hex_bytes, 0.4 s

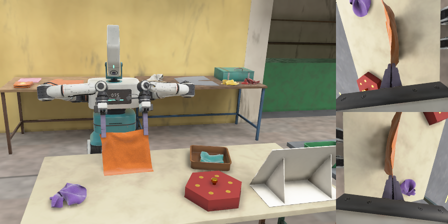R -319 613 1498, 9 92 -37, 19 -38 -90, 2. L -100 612 1547, 8 92 -37, -20 38 90, 2. Base. Camera 1606, 1 30 95, 100 -4 0

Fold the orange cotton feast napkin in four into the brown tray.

8076468A091F803802FFF8019BE8A16D47F2804F68800800800
